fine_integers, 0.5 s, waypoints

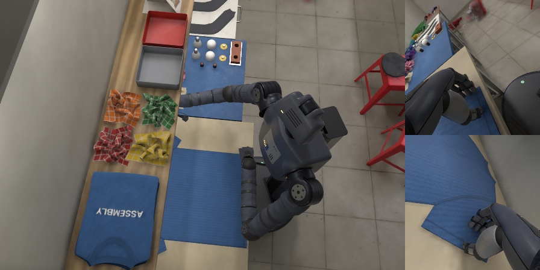R 536 -364 18, 0 0 -100, 80 60 0, 31, tips 15 23 124, 21 70 125, 4 70 125, -12 71 122, -28 72 110. L 132 -103 17, 0 0 -100, 36 93 0, 31, tips 15 -23 124, 21 -70 125, 4 -70 125, -12 -71 122, -27 -73 109. Base. Camera 557 421 1784, -12 -38 -92, -96 26 1
53600,-36373,1844,-14086,-28068,-34,3143,1471,2336,12449,2098,6981,12549,406,6977,12537,-1245,7054,12174,-2768,7246,10952,13166,-10292,1739,-5682,-30885,11,3132,1513,-2342,12448,2094,-6982,12549,412,-6967,12534,-1241,-7063,12164,-2736,-7255,10918,0,0,0

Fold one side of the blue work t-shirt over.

53669,-36322,1485,-14220,-28059,-53,2816,1520,2769,12349,2097,6720,12495,407,6865,12485,-1245,6504,12174,-2768,6746,10952,13173,-10314,1410,-5610,-30916,23,2855,1541,-2804,12347,2091,-6774,12493,412,-6855,12484,-1241,-6513,12164,-2736,-6705,10918,0,0,-1
